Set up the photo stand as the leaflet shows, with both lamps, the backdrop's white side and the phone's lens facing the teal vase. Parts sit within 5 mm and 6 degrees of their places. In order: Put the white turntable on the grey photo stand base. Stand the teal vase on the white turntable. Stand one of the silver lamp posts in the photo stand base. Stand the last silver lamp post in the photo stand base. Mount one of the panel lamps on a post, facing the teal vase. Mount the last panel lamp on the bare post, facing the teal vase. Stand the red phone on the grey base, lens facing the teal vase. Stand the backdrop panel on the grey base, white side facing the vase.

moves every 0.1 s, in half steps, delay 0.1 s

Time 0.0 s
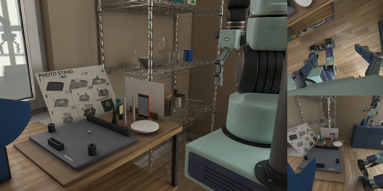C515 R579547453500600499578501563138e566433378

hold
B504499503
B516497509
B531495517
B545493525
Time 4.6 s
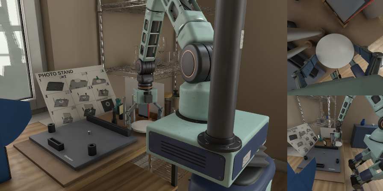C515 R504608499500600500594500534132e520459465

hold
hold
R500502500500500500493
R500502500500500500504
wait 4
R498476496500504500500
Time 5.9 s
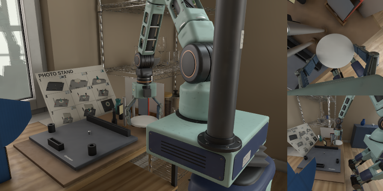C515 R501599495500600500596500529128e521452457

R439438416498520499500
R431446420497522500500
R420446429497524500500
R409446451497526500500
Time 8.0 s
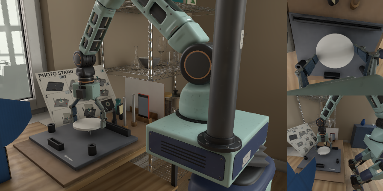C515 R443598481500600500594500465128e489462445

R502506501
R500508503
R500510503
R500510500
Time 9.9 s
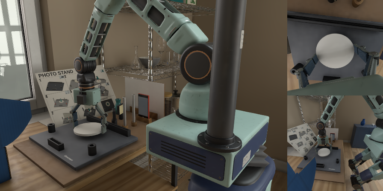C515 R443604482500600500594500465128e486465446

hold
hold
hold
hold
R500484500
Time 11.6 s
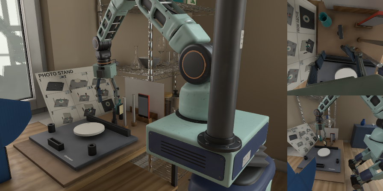C515 R459583530505599512594500465079e496466458

R533486605
R532492600
R527498586
R518506562
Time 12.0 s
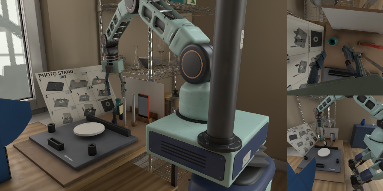C515 R466581552506599515594500465077e498475468

R511514536
R504512515
hold
hold
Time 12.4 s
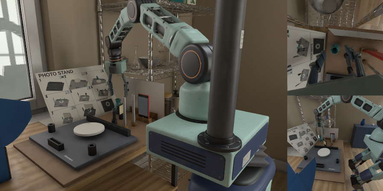C515 R468583559506599515594500465077e500483474

hold
R494528498
R490560497
R493586500
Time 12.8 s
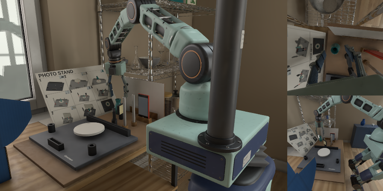C515 R467587559506599515594500465077e499483474

R497592500502500501486
R500572500
R500542500
R500514500
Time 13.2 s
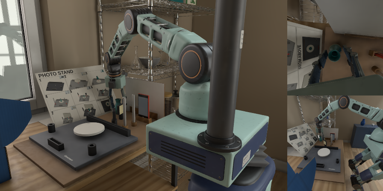C515 R466604559505599516594500465063e497493477

hold
hold
R500500500500500500480
hold
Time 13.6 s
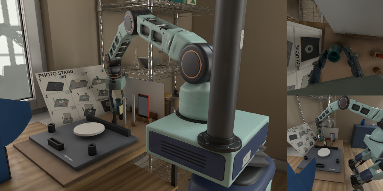C515 R466604559505599516594501465063e496494478

hold
hold
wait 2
R500500500500500500490
hold
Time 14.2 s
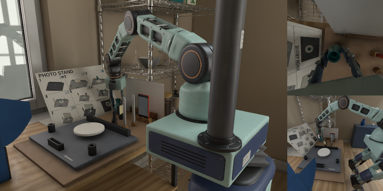C515 R467605559505599516594501465050e496494478

hold
hold
hold
R498474499
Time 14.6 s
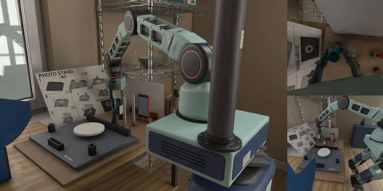C515 R467605559505599516594501465049e496494478

R494444495
R474418478e500452477
R454414458e491446466
R429432438
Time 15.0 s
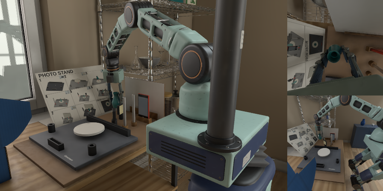C515 R463592556505599516594501465049e497487475

R415462423
R411488412498500499500
R420498407
R433502396498500499500
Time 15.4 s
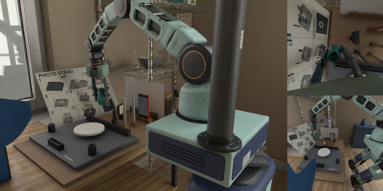C515 R445585539506599516594500465049e490479464

R450504387
R474502379
R495500378
R514502375498498499500
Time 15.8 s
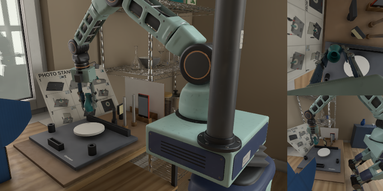C515 R436585514506599516594500465049e484471451

R526504379
R529506389
R527510402
R518518433
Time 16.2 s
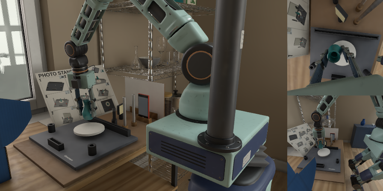C515 R441587489506598516594500465049e486460436

R509522464
R504516485
hold
hold
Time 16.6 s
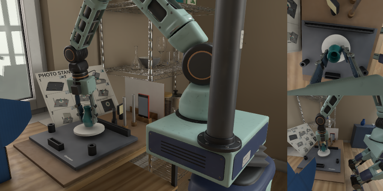C515 R443590482507599516594499465049e486458432

hold
R502502501
R500506500
R500510500
R501510498
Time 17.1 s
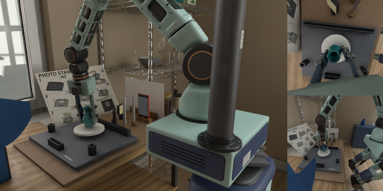C515 R443591482506599516594499465049e485458432

R501510498
R500508500
hold
hold
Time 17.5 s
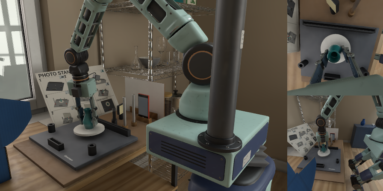C515 R443593482506599516594499465049e484459432

R500500500
hold
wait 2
R500500500500500500527
hold
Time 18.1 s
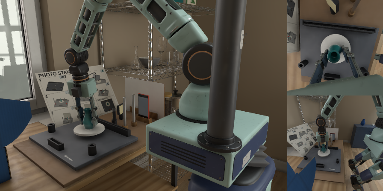C515 R443593482506599516594499465049e485459432

hold
hold
hold
hold
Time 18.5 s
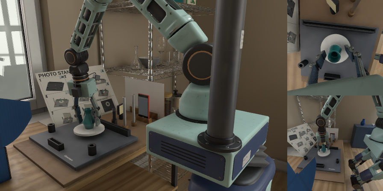C515 R443593481506599516594499465076e485459432

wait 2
R500484500
R500464500
R502442501
R503430502
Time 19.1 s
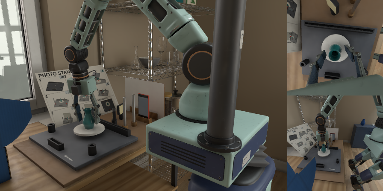C515 R443589481506599516594499465076e486457431

R511422508500502500500
R527420518498502499484
R557436538493504502500
R584456554486508505468
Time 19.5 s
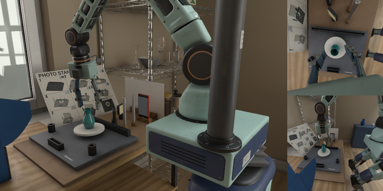C515 R446572483506599515594499465074e495450428

R600468563482510507500
R600472563481508508487
R594476559487508508500
R583482553493506502500
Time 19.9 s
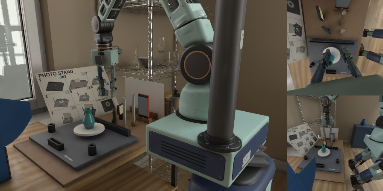C515 R466564496501600503591500459038e509445435

R556498535498504499500
R531512521
R516512509
hold
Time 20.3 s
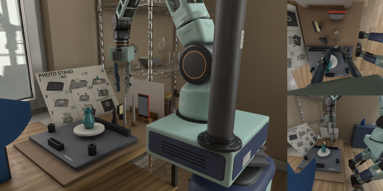C515 R479563504500600500590500456038e514444439

R500500500500500500500
hold
hold
R500522497
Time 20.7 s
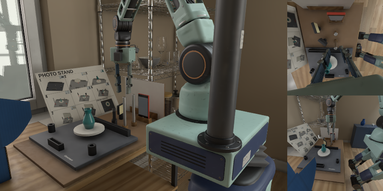C515 R479564504500600500590500456038e514444439

R500544497
R498548499
R498538499500500500488
R501532498
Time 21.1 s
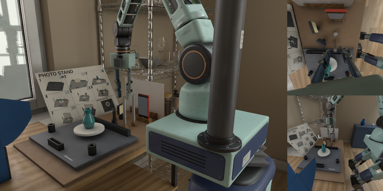C515 R479571504500600500590500456038e511447442

R500528500
R500516500
hold
hold
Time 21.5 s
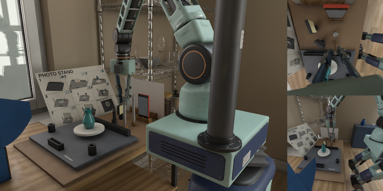C515 R479577504500600500590500456026e509449444

R500500500500500500474
hold
hold
hold
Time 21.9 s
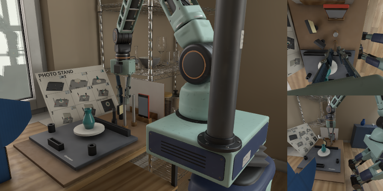C515 R479577504500600500590500456016e509449444

hold
hold
hold
hold
R502482501
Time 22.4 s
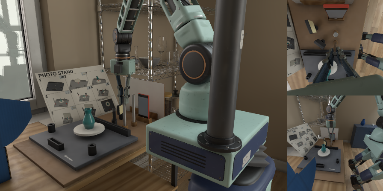C515 R479577504500600500590500456013e509449444

R502464501
R500450500
R497444490
R482446454
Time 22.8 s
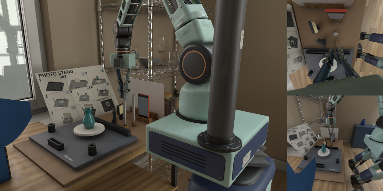C515 R479568504500600500590500456013e512446441

R468454413
R460472387
R455484381
R454490379
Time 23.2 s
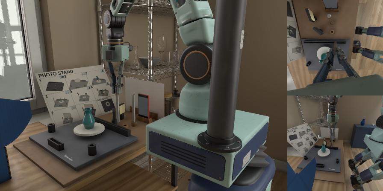C515 R472560484500600501590500456013e516440429

R456492379
R458492377
R456492379
R459494389
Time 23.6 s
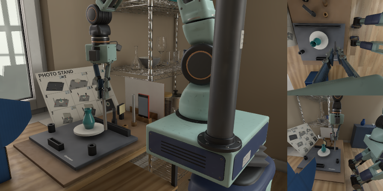C515 R462558458500600501590500456013e521437418

R464500405
R477512435
R485520464
R494516485
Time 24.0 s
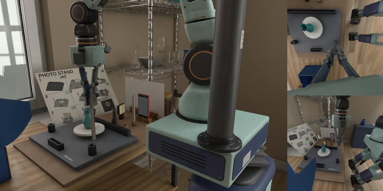C515 R456560440500600501590500456013e521436413

hold
hold
hold
hold
R499500502
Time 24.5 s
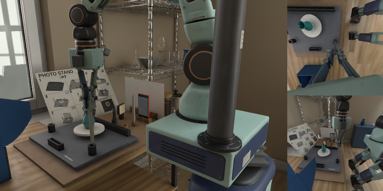C515 R455561439500600500590500456013e520436413

R496504499
R494508498
R497510498
R498510499
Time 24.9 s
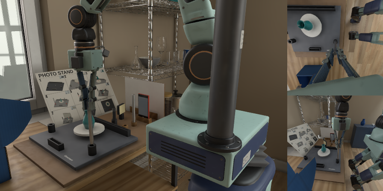C515 R454562439500600500590500456013e518437414

R500510500
R500510500
R500510500
R500512500
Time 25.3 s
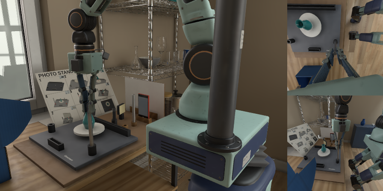C515 R454564439500600500590500456013e517437414

R500512500
R500510500
R500510500
R500512500
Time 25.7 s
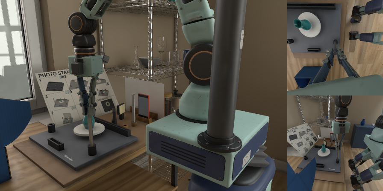C515 R454567439500600500590500456013e515438415

R500512500
R500510500
R500510500
R500512500
